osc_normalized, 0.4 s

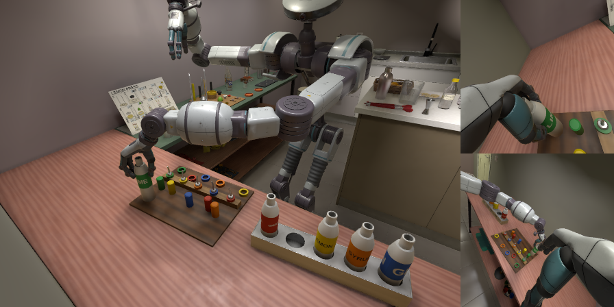R 539 -364 516, 0 0 -100, 74 68 0, 119, tips 21 -14 152, 30 130 154, 6 130 155. L 910 -150 143, 0 0 -100, -70 72 0, 46, tips 21 -24 153, 34 -92 155, 9 -90 155. Base. Camera 1130 661 677, -55 -66 -52, -75 66 -4

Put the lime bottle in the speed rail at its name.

[0.000, 0.000, 0.000, 0.000, 0.000, 0.000, -1.00, 0.000, 0.000, 0.000, 0.000, 0.000, 0.000, 0.000, 0.000, 0.000, -0.004, 0.002, 0.101, 0.000, 0.000, 0.000, 0.52, 0.019, -0.172, -0.066, -0.006, 0.105, -0.030, -0.005, 0.100, -0.035, 0.000, 0.000, 0.000]
